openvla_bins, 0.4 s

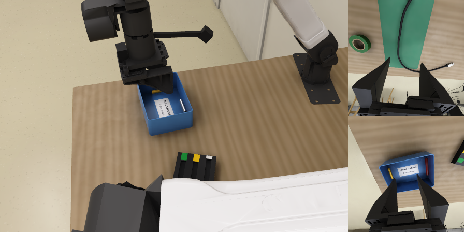R -15 -76 802, 8 69 72, 23 69 -69, 52. L 13 257 434, 2 70 71, 6 71 -70, 75. Camera 599, -4 -70 -71

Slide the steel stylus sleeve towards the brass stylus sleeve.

125 140 126 128 125 123 177 128 128 128 128 128 128 255
